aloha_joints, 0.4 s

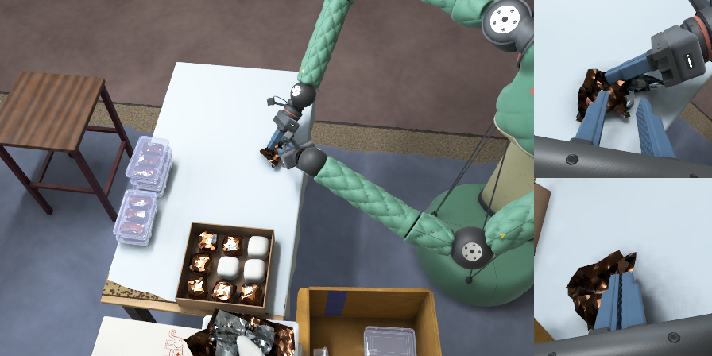R joints 45 87 -80 109 9 -15 -66, 682 -597 771, 78 14 -61, -24 -83 -51, 2. L joints 57 -10 -74 70 76 -51 148, 679 -516 839, -10 -77 -63, -99 13 0, 32. Torso joints 670. Camera 1296 302 2294, -29 -45 -85, -80 60 -4
[0.990, -0.166, -1.286, 1.230, 1.329, -0.891, 2.575, 0.29, 0.789, 1.512, -1.400, 1.911, 0.165, -0.261, -1.157, 0.02, 0.670]

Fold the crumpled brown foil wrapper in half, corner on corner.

[1.013, -0.231, -1.258, 1.096, 1.409, -0.939, 2.426, 0.29, 0.789, 1.513, -1.399, 1.913, 0.164, -0.262, -1.156, 0.04, 0.670]
